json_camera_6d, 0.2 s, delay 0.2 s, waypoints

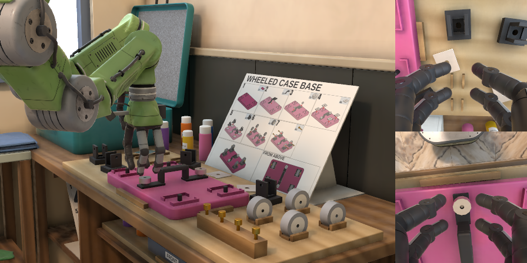R -121 76 1250, 0 98 19, -47 -17 87, 35, tips 19 -25 147, 18 26 146, -18 26 147, -18 -26 146. L -172 -16 1516, 0 98 19, -54 -16 82, 24, tips 19 20 146, 18 -20 147, -18 -20 147, -18 20 147. Base. Camera 404, 0 -98 -19
{"right": {"position": [-0.121, 0.076, 1.250], "rotation": [-0.883, 0.086, -0.462, -0.470, -0.170, 0.866], "gripper": 0.035, "thumb": [0.019, -0.025, 0.147], "index": [0.018, 0.026, 0.146], "middle": [-0.018, 0.026, 0.147], "ring": [-0.018, -0.026, 0.146]}, "left": {"position": [-0.172, -0.016, 1.516], "rotation": [-0.839, 0.101, -0.535, -0.545, -0.155, 0.824], "gripper": 0.024, "thumb": [0.019, 0.020, 0.146], "index": [0.018, -0.020, 0.147], "middle": [-0.018, -0.020, 0.147], "ring": [-0.018, 0.020, 0.147]}, "base": [0.000, 0.000, 0.000]}

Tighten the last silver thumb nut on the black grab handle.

{"right": {"position": [-0.123, 0.075, 1.245], "rotation": [-0.275, 0.182, -0.944, -0.961, -0.052, 0.270], "gripper": 0.033, "thumb": [0.018, -0.025, 0.147], "index": [0.018, 0.025, 0.146], "middle": [-0.018, 0.025, 0.147], "ring": [-0.018, -0.025, 0.146]}, "left": {"position": [-0.172, -0.016, 1.516], "rotation": [-0.839, 0.101, -0.535, -0.545, -0.155, 0.824], "gripper": 0.025, "thumb": [0.019, 0.021, 0.147], "index": [0.018, -0.021, 0.147], "middle": [-0.018, -0.020, 0.147], "ring": [-0.018, 0.020, 0.147]}, "base": [0.000, 0.000, 0.000]}
